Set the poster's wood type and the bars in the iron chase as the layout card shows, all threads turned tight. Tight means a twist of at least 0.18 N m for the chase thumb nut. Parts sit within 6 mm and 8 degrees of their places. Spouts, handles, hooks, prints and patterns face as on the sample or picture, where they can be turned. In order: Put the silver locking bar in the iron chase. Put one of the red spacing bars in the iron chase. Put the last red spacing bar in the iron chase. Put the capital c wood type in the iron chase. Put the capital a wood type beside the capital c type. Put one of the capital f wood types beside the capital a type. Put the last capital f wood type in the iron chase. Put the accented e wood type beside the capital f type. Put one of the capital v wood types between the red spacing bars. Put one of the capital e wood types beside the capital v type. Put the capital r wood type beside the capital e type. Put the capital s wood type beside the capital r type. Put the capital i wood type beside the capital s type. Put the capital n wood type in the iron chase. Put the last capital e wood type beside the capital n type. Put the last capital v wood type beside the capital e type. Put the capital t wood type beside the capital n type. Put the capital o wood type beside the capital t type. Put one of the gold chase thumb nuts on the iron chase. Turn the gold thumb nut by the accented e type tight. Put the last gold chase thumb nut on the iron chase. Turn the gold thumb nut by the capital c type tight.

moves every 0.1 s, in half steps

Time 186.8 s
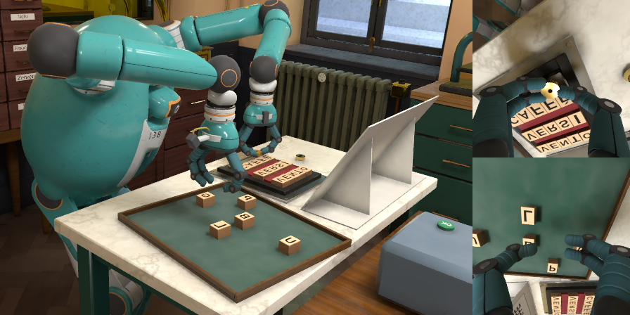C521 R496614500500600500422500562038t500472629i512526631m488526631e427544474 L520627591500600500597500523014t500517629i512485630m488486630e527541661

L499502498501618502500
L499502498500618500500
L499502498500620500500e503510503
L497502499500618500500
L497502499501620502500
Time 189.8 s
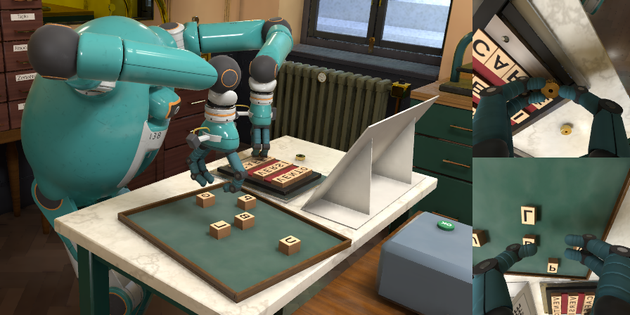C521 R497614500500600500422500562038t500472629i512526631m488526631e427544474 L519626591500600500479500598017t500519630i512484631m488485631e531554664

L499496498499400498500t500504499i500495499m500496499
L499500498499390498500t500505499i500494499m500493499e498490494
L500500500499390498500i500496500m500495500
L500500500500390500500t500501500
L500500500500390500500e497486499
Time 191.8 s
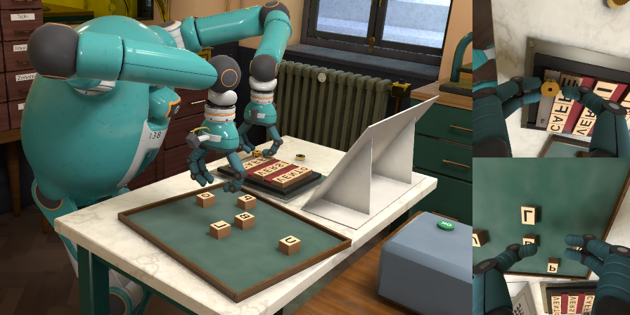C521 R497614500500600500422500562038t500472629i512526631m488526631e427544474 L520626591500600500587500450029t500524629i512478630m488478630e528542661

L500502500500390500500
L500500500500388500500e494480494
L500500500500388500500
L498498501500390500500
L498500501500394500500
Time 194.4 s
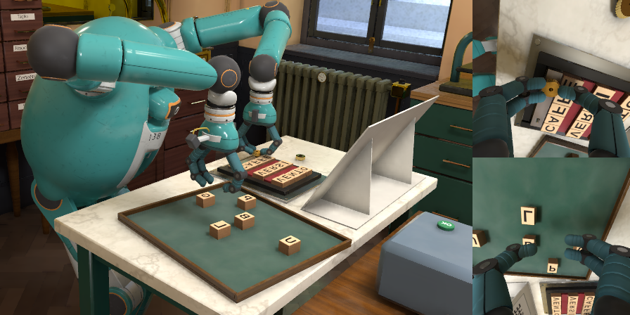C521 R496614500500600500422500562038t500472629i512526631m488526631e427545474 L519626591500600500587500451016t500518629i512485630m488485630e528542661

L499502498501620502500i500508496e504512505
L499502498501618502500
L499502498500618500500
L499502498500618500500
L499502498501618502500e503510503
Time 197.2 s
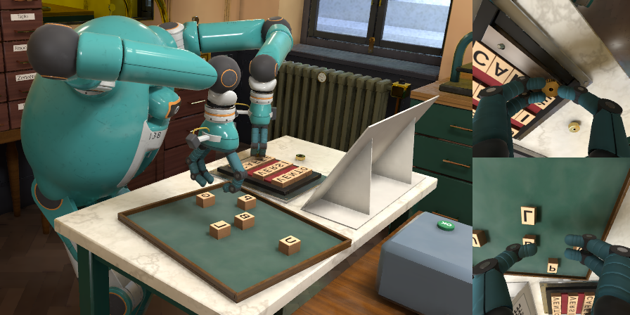C521 R496614500500600500422500562038t500472629i512526631m488526631e427544474 L519626591500600500499500600016t500518629i512485630m488485630e530553664

L497500499500490500500t500499500i500501500m500501500
L497500499500470500500t500501500i500499500m500499500
L498500501500448500500t500503500i500497500m500497500
L498500501500418500500t500504500i500495500m500496500
L500500500499394498500t500506500i500494500m500494500
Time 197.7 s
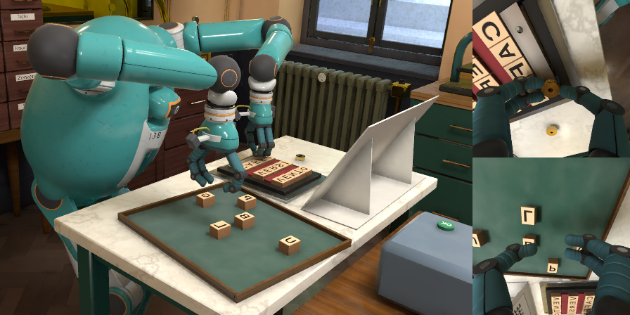C521 R496614500500600500422500562038t500472629i512526631m488526631e427544474 L519626591500600500461500592021t500520629i512482631m488483631e530553664

L499500498499382498500t500504500m500495500e498488494
L499500498500382500500t500502500i500497500
L500500500500382500500
L500500500499382498500e497488497
L500500500499380498500
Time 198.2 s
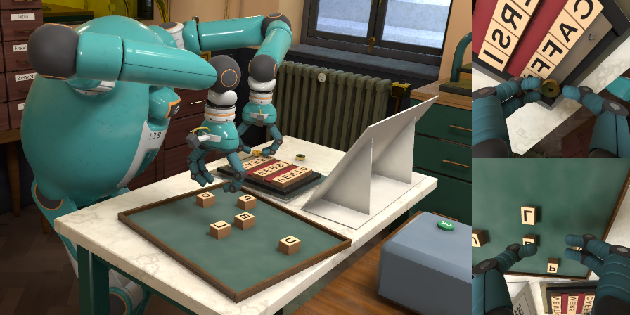C521 R497614500500600500422500562038t500472629i512526631m488526631e427544474 L519626591500600500400500496030t500524629i512478631m488478631e530551663

L499500498500380500500
L500502500500380500500e499490496
L502500499499380498500
L502498499499382498500
L502498499500382500500e496486495
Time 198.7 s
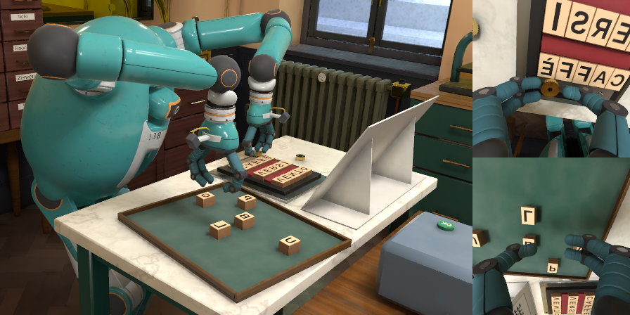C521 R496614500500600500422500562038t500472629i512526631m488526631e427545474 L519626590500600500460500408030t500524629i512478631m488478631e529548663

L500500500500380500500
L500500500499380498500
L500502500499382498500e497486497
L503500501500380500500
L501500502500380500500
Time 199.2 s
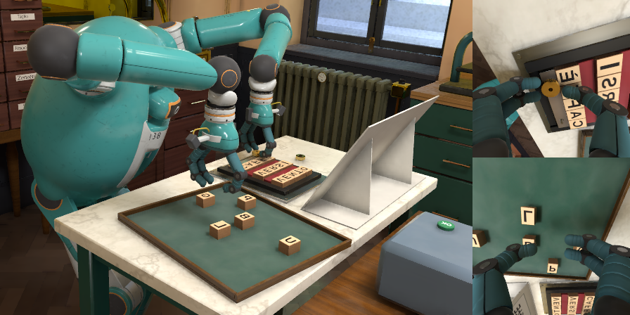C521 R496614500500600500422500562038t500472629i512526631m488526631e427545474 L519626591500600500564500424030t500524629i512478631m488478631e528544662

L500498500500380500500e495482498
L500500500500380500500
L500500500499380498500
L500502500500382500500
L500500500500380500500e492478490
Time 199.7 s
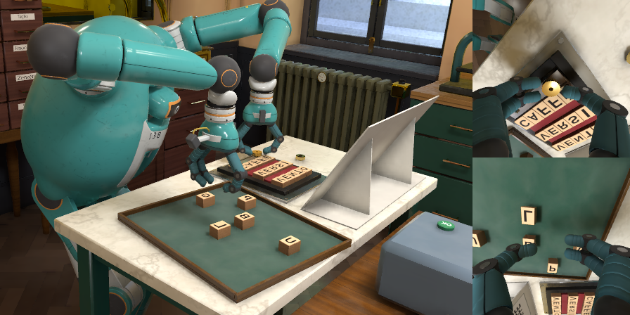C521 R496614500500600500422500562038t500472629i512526631m488526631e427544474 L519626591500600500597500524030t500524629i512478631m488478631e527540661

L501500502500380500500
L500498500499386498500
L498500501500406500500
L498500501500430500500
L500500500500464500500
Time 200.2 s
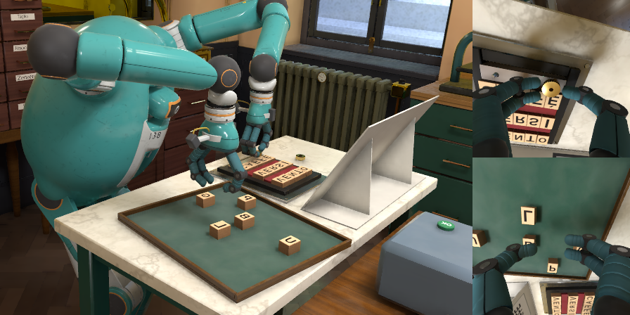C521 R496614500500600500422500562038t500472629i512526631m488526631e427544474 L519626591500600500549500587030t500524629i512478631m488478631e526536659

hold
hold
Lt500494500i500504500m500505500
L500502500500504500500t500493500i500511500m500511500
L500502500500508500500m500505500
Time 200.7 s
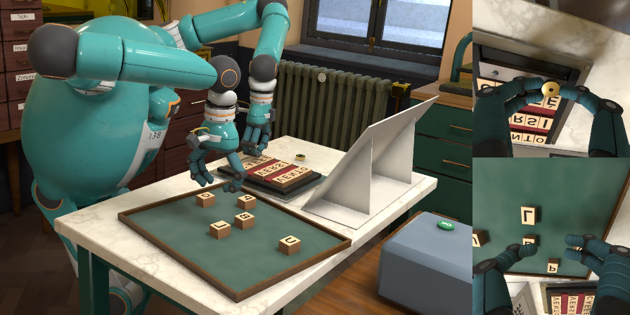C521 R496614500500600500422500562038t500472629i512526631m488526631e427544474 L519626591500600500545500589021t500520630i512481631m488482631e525536659

L500500500500512500500t500499500i500505500m500506500
L500500500500530500500t500501499i500501499m500501499
L500502500500552500500t500497497i500503497m500504498
L500502500500582500500t500494496i500505496m500506496
L500500500501606502500t500495498i500504498m500504498e505514502
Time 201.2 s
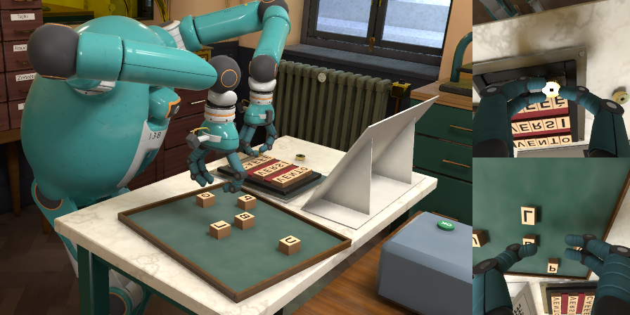C521 R496614500500600500422500562038t500472629i512526631m488526631e427544474 L519626591500600500583500556016t500519628i512485630m488486630e526538660

L500500500501616502500t500494498i500506498m500506498
L500500500500618500500t500493497i500507497m500507497
L500500500500618500500t500492497i500508497
L500500500500620500500i500508496m500508496e504512505
L500500500500618500500
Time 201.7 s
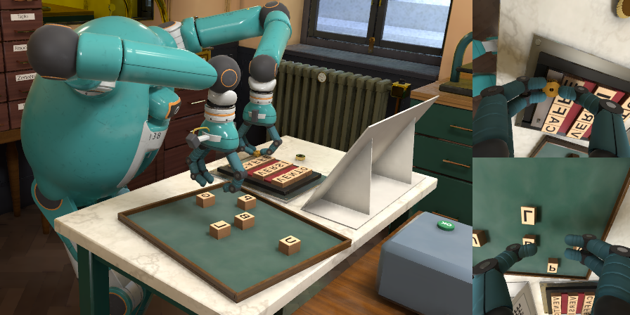C521 R497614500500600500422500562038t500472629i512526631m488526631e427545474 L519626591500600500587500451016t500518629i512485631m488486631e528542661

L499500498500618500500
L499500498501620502500
L499500498501620502500e503510501
L499500498500620500500
L499500498500618500500
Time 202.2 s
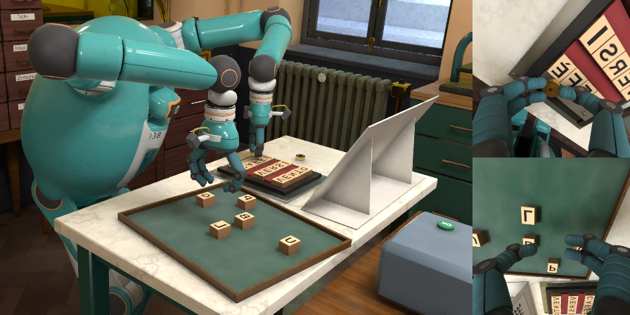C521 R497614500500600500422500562038t500472629i512526631m488526631e427544474 L519626591500600500506500400016t500518629i512485631m488486631e529546662

L497500499501618502500
L497500499501620502500e502510499
L497500499501618502500
L497500499501620502500
L497500499501620502500e502508499
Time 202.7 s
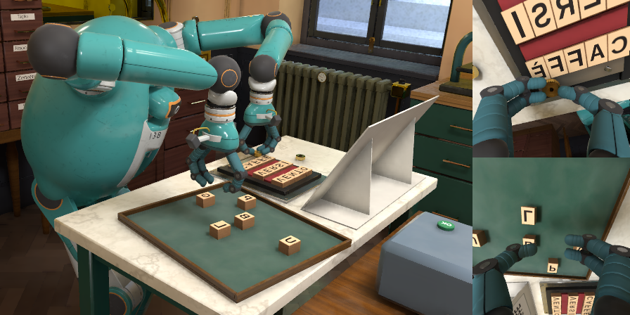C521 R497614500500600500422500562038t500472629i512526631m488526631e427544474 L519626591500600500409500459016t500518629i512485631m488486631e530549663

L497500499501620502500
L497500499499620503500
L496500501499620503500e501508504
L496500501501620502500
L498500501501618502500
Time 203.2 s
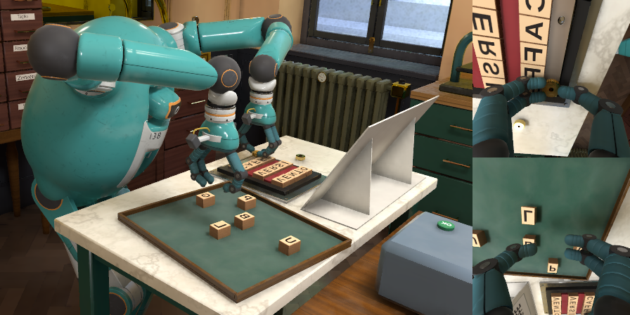C521 R497614500500600500422500562038t500472629i512526631m488526631e427545474 L519626591500600500416500555016t500518629i512485631m488486631e530552664

L498500501501618502500e501508502
L498500501500614500500
L498500501500596500500
L498500501501568502500
L498500501501536502500
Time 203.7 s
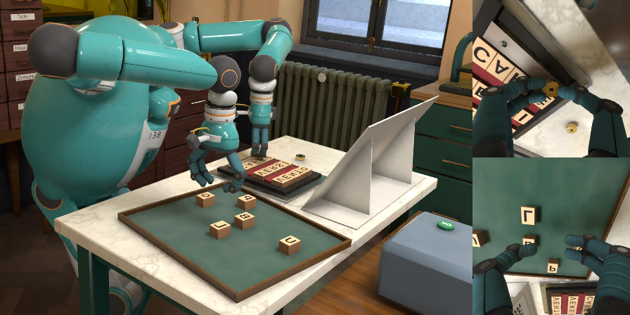C521 R497614500500600500422500562038t500472629i512526631m488526631e427544474 L519626591500600500497500600016t500518629i512485631m488486631e530554664

L498500501500512500500
hold
hold
L498500501500496500500t500496499i500505498m500504498
L498500501500490500500t500500501i500501500m500501500
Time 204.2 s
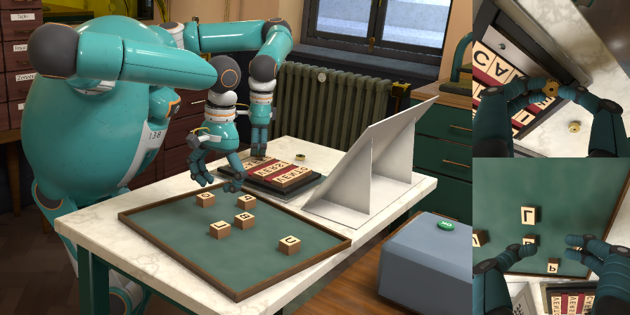C521 R497614500500600500422500562038t500472629i512526631m488526631e427544474 L519626591500600499498501600016t500518629i512485631m488486631e530554664

L498500501500470500500t500502500i500498500m500498500
L498500501502446499500t500503500i500497500m500497500e499490496
L498500501500418500500t500504500i500495500m500496500
L500500500499394498500t500506500i500492500m500492500
L501500502500384500500t500503500i500494499m500494499e499492496
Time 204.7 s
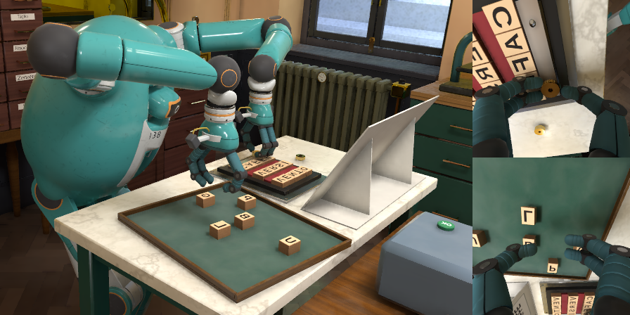C521 R496614500500600500422500562038t500472629i512526631m488526631e427544474 L519626591500600500434500575028t500524629i512479631m488479632e530553664

L500500500500380500500i500497499
L499500498499380498500m500499499
L499498498499380498500e497486499
L500500500499382498500
L502500499499380498500
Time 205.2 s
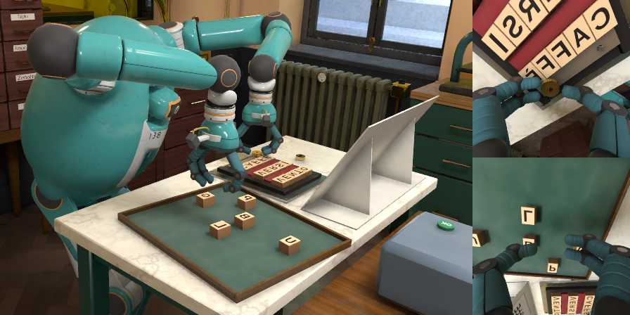C521 R496614500500600500422500562038t500472629i512526631m488526631e427544474 L519626591500600500404500474030t500524629i512477631m488477631e530550663

L500500500500380500500e497486499
L500500500500380500500
L502500499499382498500
L502500499499382498500
L500500500500380500500e497486497
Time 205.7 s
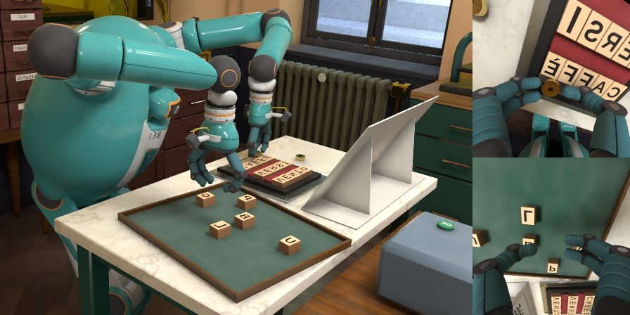C521 R496614500500600500422500562038t500472629i512526631m488526631e427544474 L519626591500600500481500402030t500524630i512477631m488477631e529547663

L500500500500380500500
L500498500499382498500
L502500499499380498500e496486495
L502500499500380500500
L500500500500380500500
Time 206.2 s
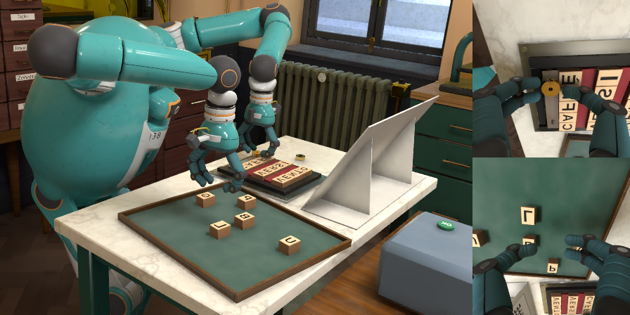C521 R496614500500600500422500562038t500472629i512526631m488526631e427544474 L519626591500600500580500440030t500524630i512477631m488477631e528544662

L501500502500380500500e494482496
L501500502500382500500
L500498500499382498500
L498502501500382500500
L498500501500382500500e493480492
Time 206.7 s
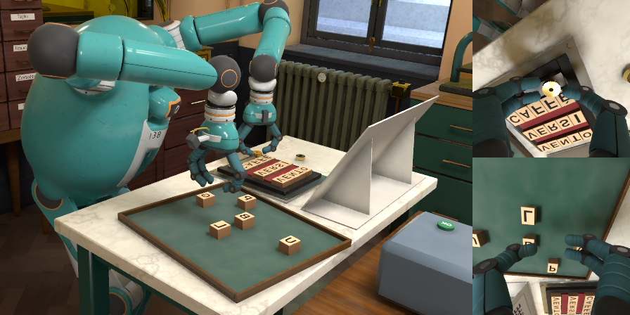C521 R496614500500600500422500562038t500472629i512526631m488526631e427544474 L519626591500600500589500545030t500524630i512477631m488477631e527539661

L500500500500384500500
L500500500499406498500
L500500500500432500500
L500498500500462500500
L500500500
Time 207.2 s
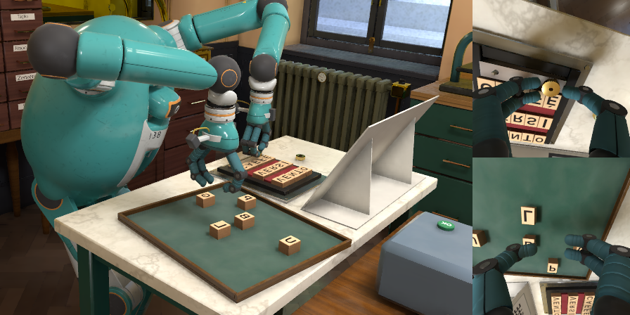C521 R497614500500600500422500562038t500472629i512526631m488526631e427544474 L519626591500600500544500590030t500524630i512477631m488477631e526536659

hold
hold
L500500500500502500500t500495500i500504500m500504500
L500502500500504500500t500489500i500511500m500511500
L500502500500508500500t500498499i500502499m500502499
L500500500500512500500t500502500i500502500m500502500
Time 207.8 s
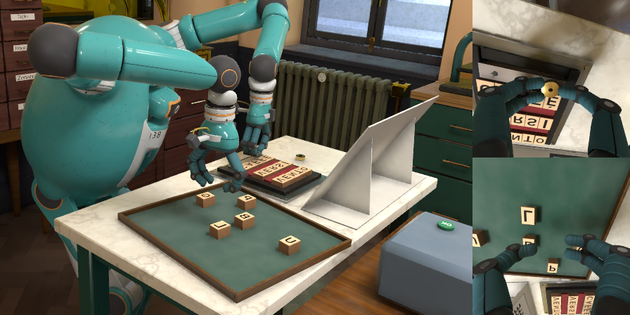C521 R497614500500600500422500562038t500472629i512526631m488526631e427544474 L519626591500600500547500588018t500518630i512483631m488483631e526536659

L499500498500530500500i500501500m500501500
L500500500500554500500t500497498i500505499m500504499
L500500500501582502500t500493496i500507497m500507497
L500500500501606502500t500496500i500503500m500503500e504514501
L500500500500618500500t500500501i500501500m500501500
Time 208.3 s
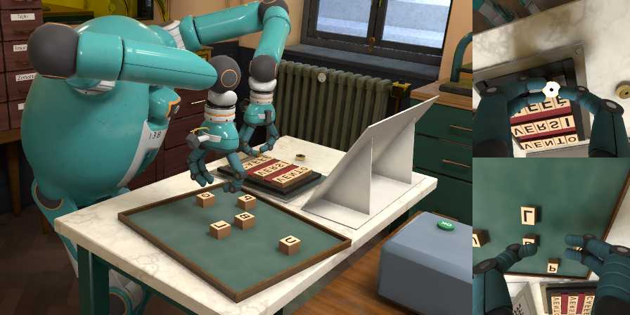C521 R496614500500600500422500562038t500472629i512526631m488526631e427544474 L519626591500600500583500556016t500518628i512486630m488485630e527539660

L500502500500618500500t500496499i500503499m500503499
L500502500501618502500t500493497i500506497m500506497
L500502500501618502500t500492496i500507496m500507496e504516501
L499502498500618500500t500491496i500508496m500508496
L499502498500620500500
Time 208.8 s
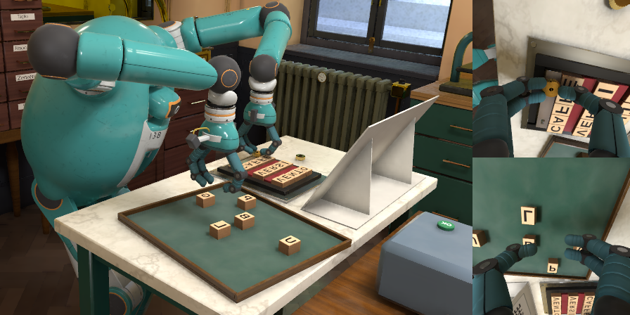C521 R497614500500600500422500562038t500472629i512526631m488526631e427544474 L519626591500600500581500442016t500518628i512486630m488485630e528543662

L499502498501620502500e503510503
L497502499501620502500
L497502499501620502500
L497502499501618502500
L497502499501620502500e503512503
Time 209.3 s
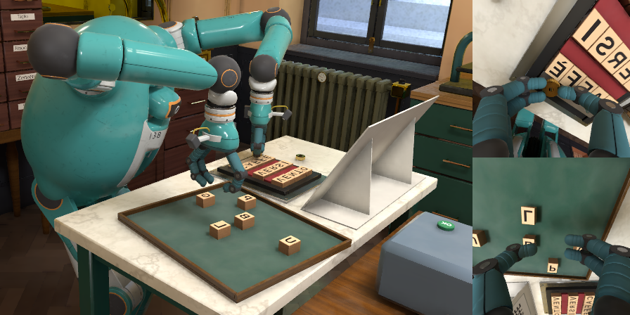C521 R497614500500600500422500562038t500472629i512526631m488526631e427544474 L519626591500600500484500401016t500518628i512485631m488485631e529547662

L497502499501620502500
L496502499501620502500
L496502501499620503500e502508506
L496502501499618503500
L496502501501620502500
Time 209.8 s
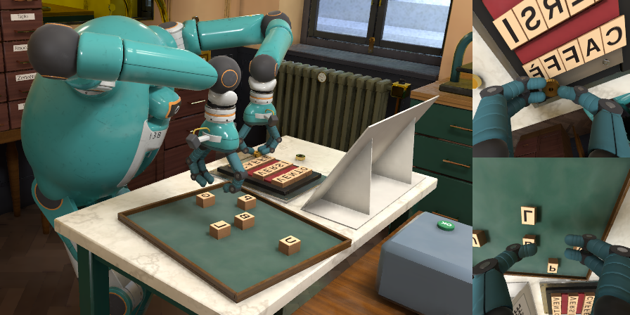C521 R497614500500600500422500562038t500472629i512526631m488526631e427544474 L519626591500600500404500471016t500517629i512485631m488485631e530550663

L498502501501618502500
L498502501501618502500e501504504
L498502501500620500500
L498502501500620500500
L498502501501620502500
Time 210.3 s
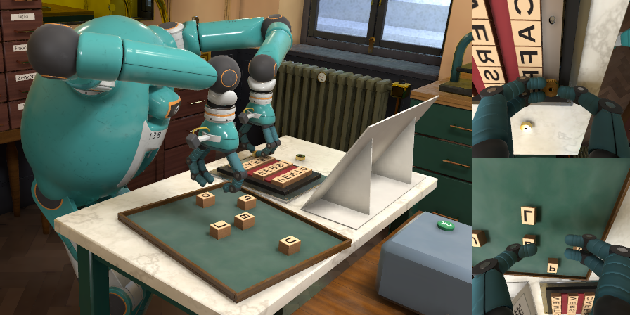C521 R496614500500600500422500562038t500472629i512526631m488526631e427544474 L519626591501600500431501572016t500517629i512485631m488485631e530552664

L498502501501616502500
L498502501501594502500e500502500
L498502501501568502500
L498502501502536499500
L498502501500512500500
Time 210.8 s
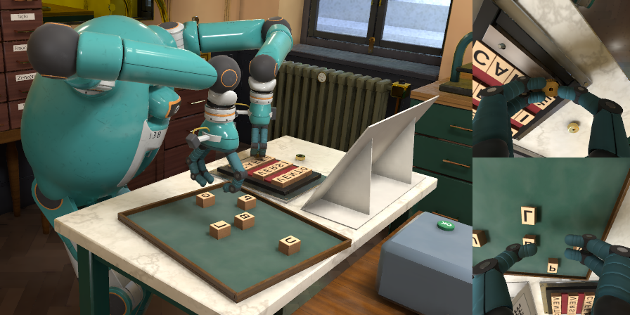C521 R497614500500600500422500562038t500472629i512526631m488526631e427544474 L519626591500600500499500600016t500518629i512485631m488485631e530553664

L498502501500502500500
hold
Lt500494498i500507497m500507497
L498500501500496500500t500498499i500502499m500502499
L498500501500490500500t500501500i500499500m500499500
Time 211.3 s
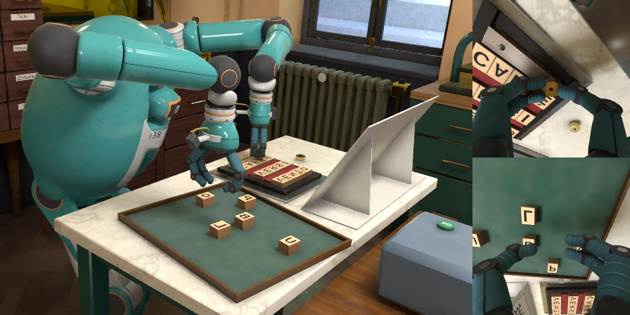C521 R497614500500600500422500562038t500472629i512526631m488526631e427544474 L519626591500600500499500600016t500518629i512485631m488485631e530553664

L498500501500472500500t500502500i500498500m500498500
L498500501500450500500t500504500i500496500m500496500
L500500500500422500500t500505500i500495500m500495500
L500500500500400500500t500504500i500494500m500495500e499490496
L500500500499392498500
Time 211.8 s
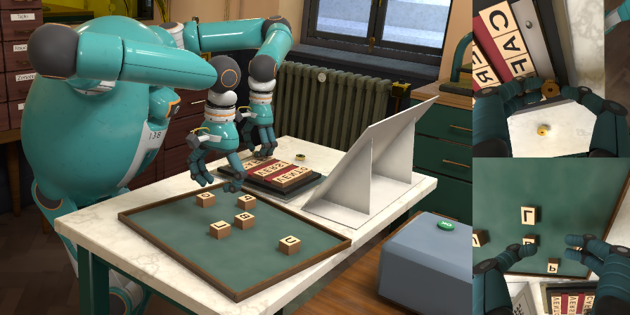C521 R496614500500600500422500562038t500472629i512526631m488526631e427544474 L519626591500600500438500579027t500523629i512479631m488479631e530553664

L500500500499390498500t500501501
L502498499499388498500
L502500499500388500500e497488499
L499500498500390500500
L499500498500390500500
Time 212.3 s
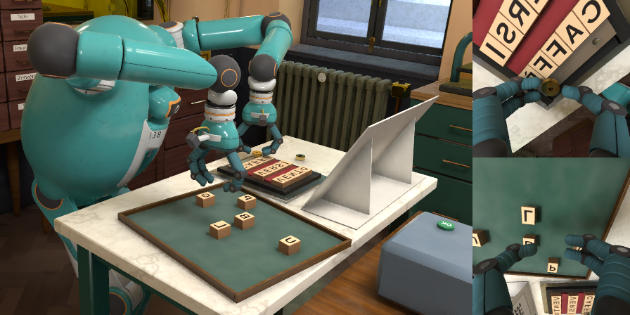C521 R496614500500600500422500562038t500472629i512526631m488526631e427544474 L519626591500600500401500486029t500524630i512478631m488478631e530550663

L500502500499388498500
L502500499499390498500e497484499
L500500500500390500500
L500500500500390500500
L502498499499390498500
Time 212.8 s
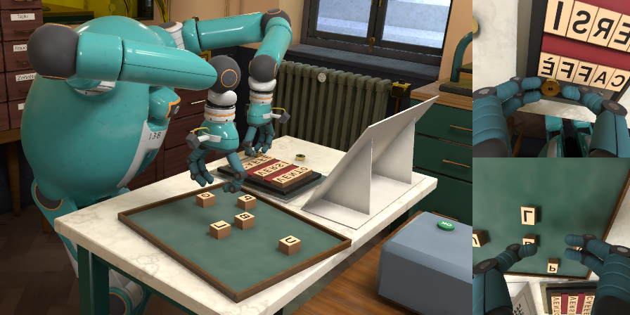C521 R496614500500600500422500562038t500472629i512526631m488526631e427544474 L519626591500600500461500408029t500524630i512478631m488478631e529548663

L500500500501388497500
L500500500500388500500e495484493
L500500500500390500500
L502500499499390498500
L500502500499390498500
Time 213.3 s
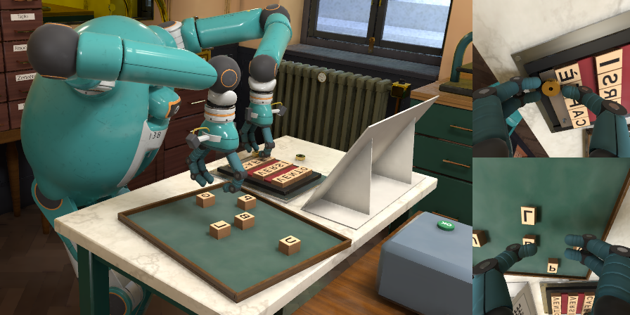C521 R496614500500600500422500562038t500472629i512526631m488526631e427544474 L519626591500600500559500419029t500524630i512478631m488478631e528544662

L501500502500390500500e495482498
L501500502500390500500
L500498500499388498500
L500500500500388500500
L500500500500390500500
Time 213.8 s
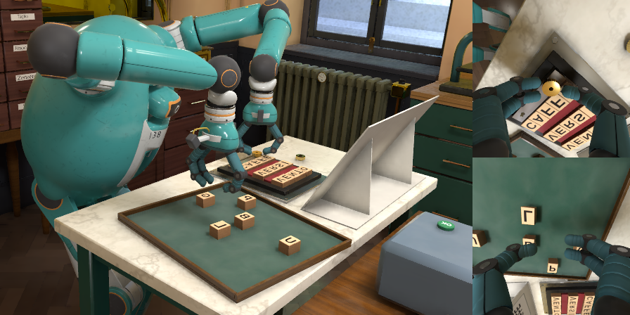C521 R496614500500600500422500562038t500472629i512526631m488526631e427544474 L519626591500600500600500510029t500524630i512478631m488478631e527541661

L500500500500390500500
L498500501499390498500e492478490
L500500500499392498500
L500500500500412500500
L500498500500436500500
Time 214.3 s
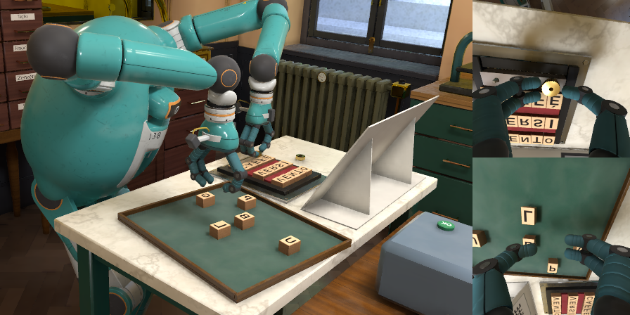C521 R496614500500600500422500562038t500472629i512526631m488526631e427544474 L519626591500600500553500585029t500524630i512478631m488478631e526536659

L500500500500466500500
hold
hold
L500502500500502500500t500494500i500505500m500505500
L500504500500504500500i500511500m500511500
